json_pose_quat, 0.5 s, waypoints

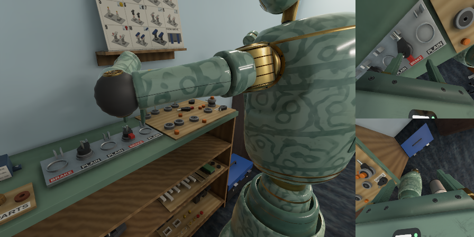R 410 -377 177, 0 0 -100, -38 -93 0, 110. L 476 379 99, 0 1 -100, -78 -62 -1, 62. Base. Camera -105 662 371, 69 -61 -40, -67 -74 -2
{"right": {"position": [0.410, -0.377, 0.177], "rotation": [0.000, -0.981, 0.192, 0.002], "gripper": 0.110}, "left": {"position": [0.476, 0.379, 0.099], "rotation": [0.006, -0.900, 0.435, 0.001], "gripper": 0.062}, "base": [0.000, 0.000, 0.000]}

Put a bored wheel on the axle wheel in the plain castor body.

{"left": {"position": [0.462, 0.223, 0.057], "rotation": [0.002, -0.907, 0.421, 0.003]}}
